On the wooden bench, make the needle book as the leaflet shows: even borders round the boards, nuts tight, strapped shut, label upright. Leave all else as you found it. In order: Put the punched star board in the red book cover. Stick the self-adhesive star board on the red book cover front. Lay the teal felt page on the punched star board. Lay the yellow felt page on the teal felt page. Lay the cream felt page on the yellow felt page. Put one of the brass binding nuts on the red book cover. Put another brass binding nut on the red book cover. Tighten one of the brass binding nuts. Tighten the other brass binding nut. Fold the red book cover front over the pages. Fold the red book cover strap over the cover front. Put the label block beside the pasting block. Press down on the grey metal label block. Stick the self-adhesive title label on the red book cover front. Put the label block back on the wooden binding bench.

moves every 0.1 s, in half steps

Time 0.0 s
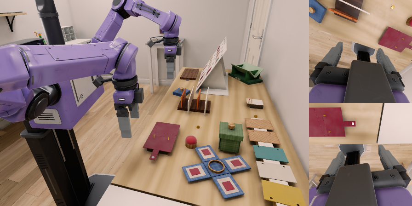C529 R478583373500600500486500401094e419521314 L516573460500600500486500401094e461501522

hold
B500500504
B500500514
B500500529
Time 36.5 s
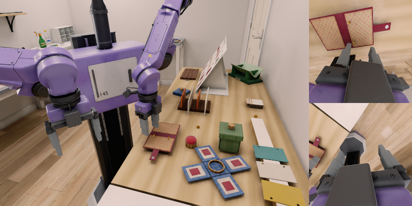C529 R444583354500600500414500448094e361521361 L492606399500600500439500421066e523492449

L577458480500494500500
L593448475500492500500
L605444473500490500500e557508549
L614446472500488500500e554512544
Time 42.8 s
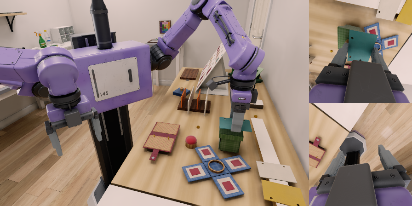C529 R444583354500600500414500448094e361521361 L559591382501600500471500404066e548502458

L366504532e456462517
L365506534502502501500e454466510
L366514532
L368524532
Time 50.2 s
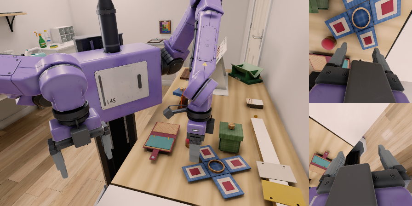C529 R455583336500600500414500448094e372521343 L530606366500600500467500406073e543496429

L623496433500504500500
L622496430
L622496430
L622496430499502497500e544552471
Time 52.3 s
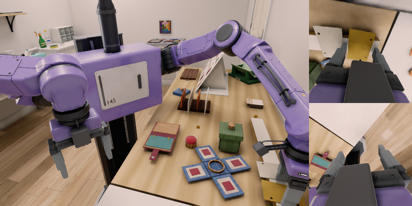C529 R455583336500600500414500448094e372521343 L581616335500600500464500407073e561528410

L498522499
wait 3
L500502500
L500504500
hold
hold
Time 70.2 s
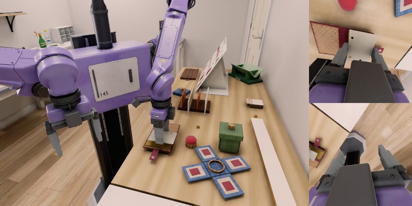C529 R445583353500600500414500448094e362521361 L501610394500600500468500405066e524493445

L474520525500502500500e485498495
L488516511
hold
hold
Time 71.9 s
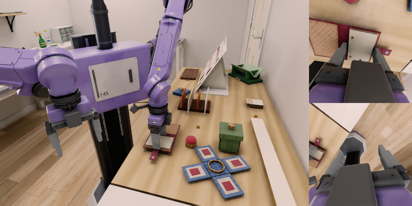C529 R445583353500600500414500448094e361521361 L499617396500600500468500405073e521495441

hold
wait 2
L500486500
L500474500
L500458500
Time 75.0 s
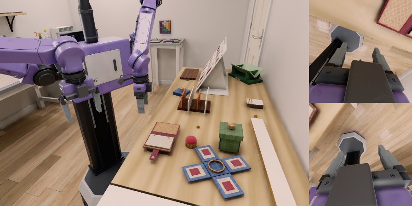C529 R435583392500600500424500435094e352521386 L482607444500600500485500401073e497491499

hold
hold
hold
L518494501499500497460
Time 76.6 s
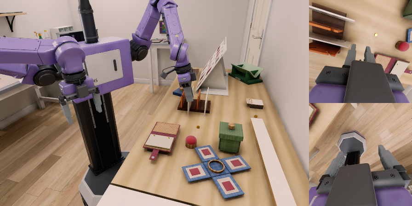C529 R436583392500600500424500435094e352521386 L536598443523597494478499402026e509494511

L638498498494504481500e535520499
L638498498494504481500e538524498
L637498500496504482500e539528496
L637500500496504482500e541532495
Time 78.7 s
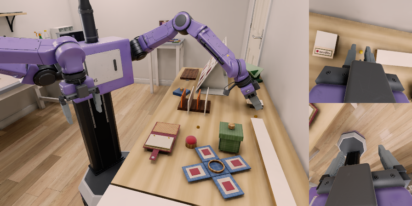C529 R436583392500600500424500435094e352521386 L616612442554582482468500405026e536524503

L500538488
L500542488
L499538493
L499532497
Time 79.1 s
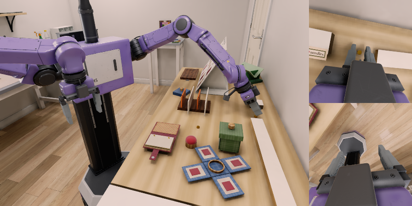C529 R436583392500600500424500435094e352521386 L616619440554582482468500405026e536528500

L500522500
L500512500
L500506500
hold
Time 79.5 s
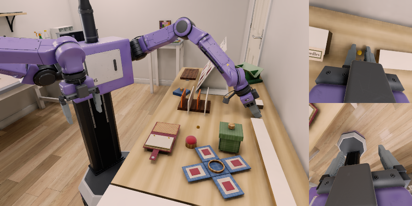C529 R436583392500600500424500435094e352521386 L616622440554582482468500405026e537529498

hold
hold
L500500500500500500484
hold
hold
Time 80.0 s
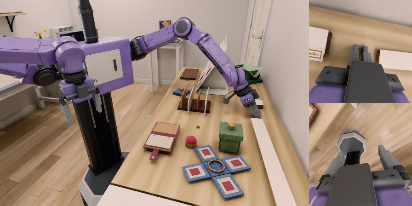C529 R436583392500600500424500435094e352521386 L616622440554582482468500405013e537529498

L500500500500500500496
hold
L500500500500500500496
L500500500500500500504
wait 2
L500486500
L500470500
L500446500e497476526
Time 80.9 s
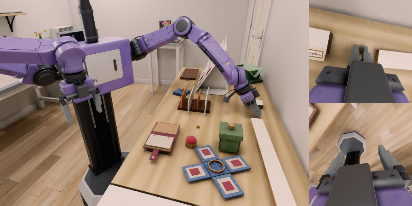C529 R436583392500600500424500435094e352521386 L616619440554582482468500405013e536528499

L497426501e495468534
L492404498500504500500
L479392493500508500500
L443412483502512501500
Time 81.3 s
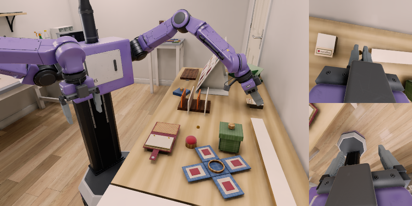C529 R436583392500600500424500435094e352521386 L614603440554582480466500406013e535521505

L406444471502514501500e462434516
L382474462502514501500e453434499
L372490459500514500500e448438487
L369498460500514500500
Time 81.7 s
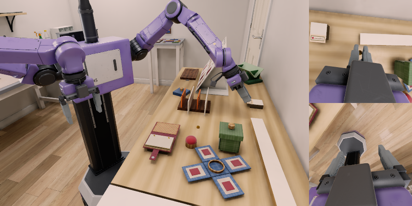C529 R436583392500600500424500435094e352521386 L595598433552582476458500409013e527510506

L368502462500516500500
L368502462499516502500
L368502462501516503500e436460472
L369502460501514503500e434466471
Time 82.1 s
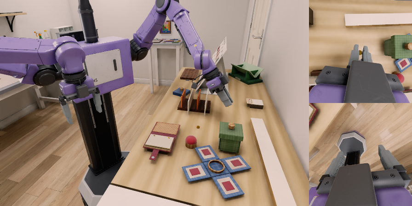C529 R436583392500600500424500435094e352520386 L575598427550582471451500413013e515501501

L369502460502514501500e432470470
L369502460500514500500e430472469
L368502462500514500500e430476470
L368502462500516500500
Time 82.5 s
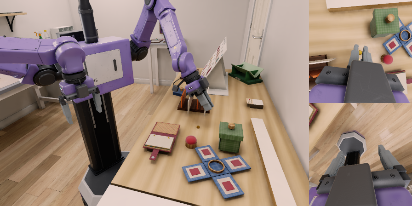C529 R436583392500600500424500435094e352521386 L553598420548582468444500417013e503496495

L368504462500516500500
L369506460499516502500
L371510461499514502500e433496472
L371516461501514503500e442500473
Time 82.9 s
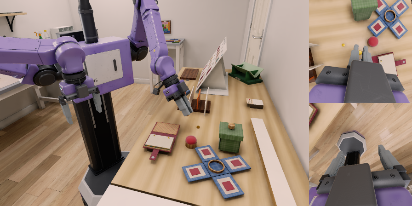C529 R436583392500600500424500435094e352521386 L530599414545582463436500423013e490494490

L370520463502514501500e466506475
L370522463502516501500e491512475
L374524463500516500500e514520474
L389526464499514502500e525524471
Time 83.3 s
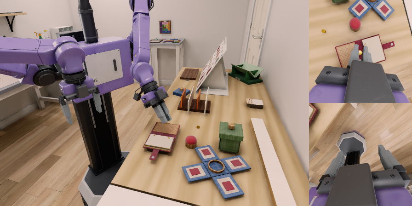C529 R435583392500600500424500435094e352521386 L505603406541582460429501429013e486495485

L411526472497510501500e517526468
L440526481e509522471
L465526490500504500500e506518476
L486520497
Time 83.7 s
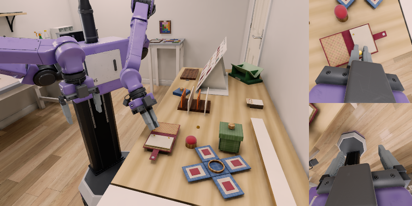C529 R436583392500600500424500435094e352521386 L495608403539582458427500432013e488499480

hold
hold
L500500500
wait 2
L501506498
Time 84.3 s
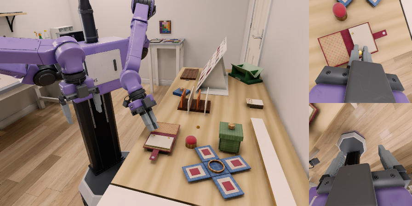C529 R436583392500600500424500435094e352521386 L495609403539582458427500432013e488500479

L503512499
L504518497e504510489
L501518498e511514488
L501518498e519516490
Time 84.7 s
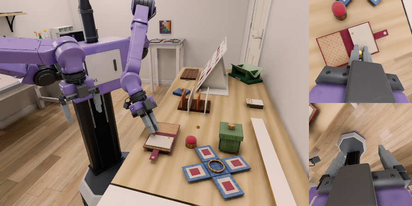C529 R436583392500600500424500435094e352521386 L495611403539582458426500432013e489502477

L500514500e521514491
L500512500e516510493
Le507506495
L500504500
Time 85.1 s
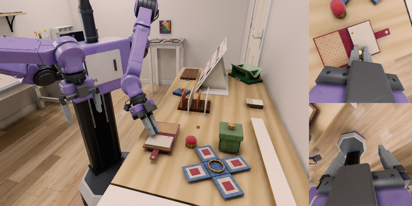C529 R436583392500600500424500435094e352521386 L495613403539582458427500432013e492504476

hold
hold
hold
L500500500500500500510
L500500500500500500506
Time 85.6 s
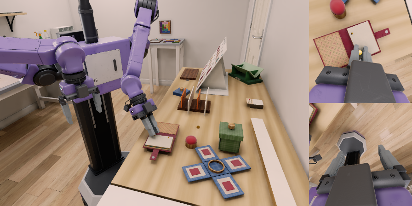C529 R436583392500600500424500435094e352521386 L495614403539582458427500432018e492504476

hold
hold
hold
hold
L502484501500500500507
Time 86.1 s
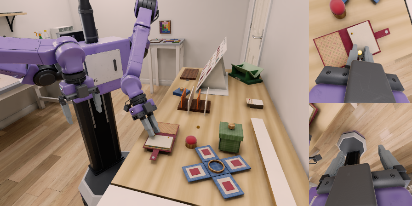C529 R436583392500600500424500435094e352521386 L495614403539582458427500432019e491504476

L505466503
L526456512506504506500
L549456522514506512500e582490559
L579470534523508517500e617510569
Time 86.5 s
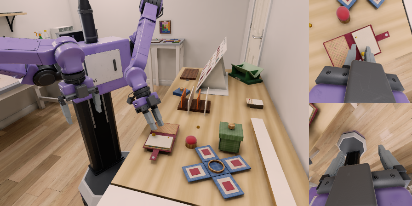C529 R435583392500600500424500435094e352521386 L498607404536584460425501433026e497501482

L598486542527510522500e633530573
L607498547530512524500e630546571
L607504550532512525500e617556569
L607504550532512525500e599560561
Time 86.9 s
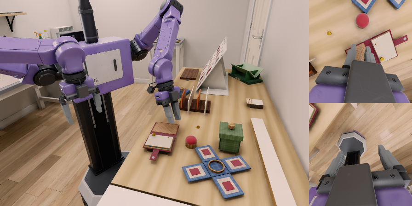C529 R436583392500600500424500435094e352521386 L518606413520595475421501439026e519507494

L607504550532512525500e581562551
L609508551532514525500e563560539
L605514551531514522500e548558524
L589524542526510519500e536552509
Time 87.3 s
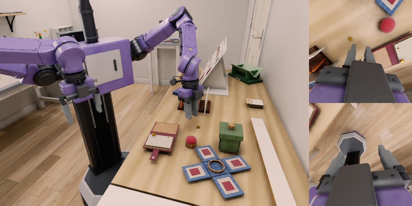C529 R436583392500600500424500435094e352521386 L536607421505600492416500445026e532518502

L565532531520508513500
L538536518
L518534510505502503500
L505522503
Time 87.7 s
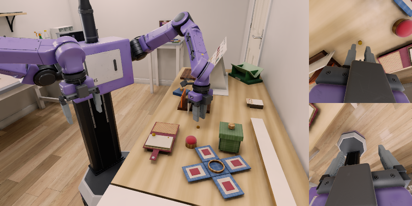C529 R436583392500600500424500435094e352521386 L543613424500600499415499448026e535524501

hold
hold
hold
L500512500
L499524502
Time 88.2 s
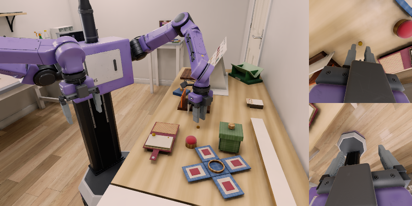C529 R436583392500600500424500435094e352521386 L543614424500600499415500447026e535525501

L499536502
L499540502
L499538502
L499532502
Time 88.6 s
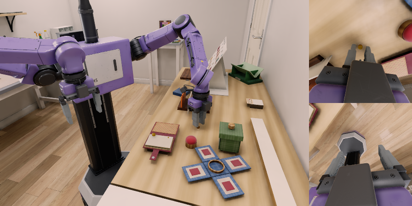C529 R436583392500600500424500435094e352521386 L543621425500600500415500447026e536527499

L500522500
L500514500
hold
hold
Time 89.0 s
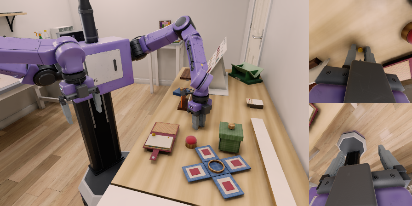C529 R436583392500600500424500435094e352521386 L543624425500600499415500447026e536528498

hold
L500500500502500501484
hold
hold
hold
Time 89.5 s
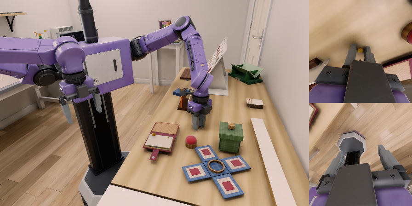C529 R436583392500600500424500435094e352521386 L543624425500600500415500447026e536529498

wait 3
L500500500500500500495
hold
hold
L500486500e502498508
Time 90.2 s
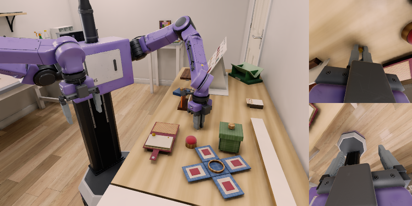C529 R436583392500600500424500435094e352521386 L543624425500600500415500447013e536529498

L498470499e500492512
L495448497500498500500
L485432490500492500500
L459428471500476500500
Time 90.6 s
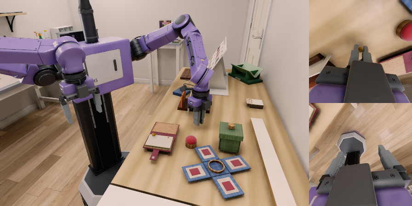C529 R436583392500600500424500435094e352521386 L542617424500600500416500446013e535526500

L431436451501460498500e458456461
L407456433501448498500e447462439
L396474424500442500500
L392488422499440502500
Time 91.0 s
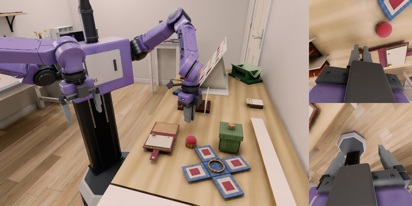C529 R436583392500600500424500435094e352521386 L528608414501600500433501426013e527519491

L394494423499440502500
L405500432500446500500e433494431
L421506445500454500500e445502442
L448516462498468499500
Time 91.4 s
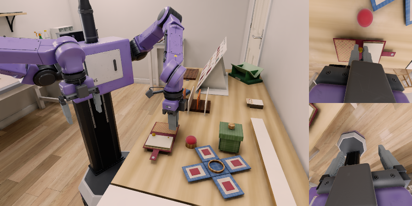C529 R435583392500600500424500435094e352521386 L512608402500600501461501408013e515517478

L470520479497482501500
L489518492
hold
hold
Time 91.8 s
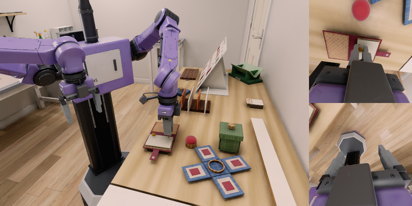C529 R436583392500600500424500435094e352521386 L508610399500600500468500405013e513518475

hold
hold
L500506500
L501512503
L501518503
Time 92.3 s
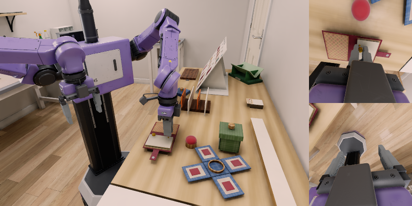C529 R436583392500600500424500435094e352521386 L508611399500600500468500405013e513519474

L501520503
L500518500
L500516500
L500512500
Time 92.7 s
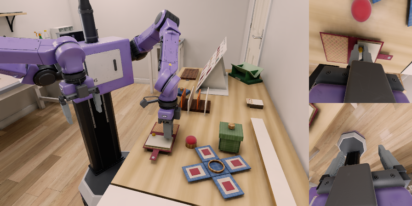C529 R436583392500600500424500435094e352521386 L508614400500600500468500405013e513520474

hold
hold
hold
L500500500501500498510
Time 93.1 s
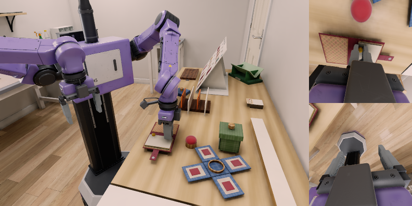C529 R436583392500600500424500435094e352521386 L508615400500600500468500405013e513520473

L500500500501500498506
hold
hold
hold
hold
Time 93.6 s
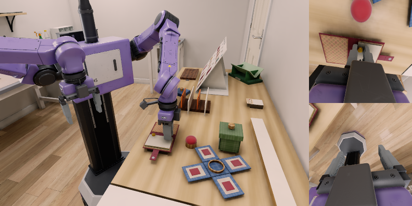C529 R436583392500600500424500435094e352521386 L508616399501600500468500405019e512520473

R510504503500490500460 L499484502499500502507
R522508505500478500460 L500468504496500503500
R539516508500462500460 L499454518485500506500
R552520510500452500467 L500454534470498509500e541452584
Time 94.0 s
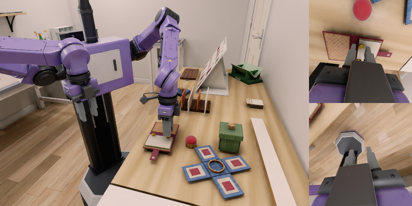C529 R440585393500600500434500425022e356520385 L508610401499600495468495405026e513517476

R563524514500440500500 L497466551456498514500e556450618
R570526518500432500500 L496480562444498519500e563460635
R574528518500428500500 L493490567438498521500e559472642
R575530516501428498500 L492496569438498521500
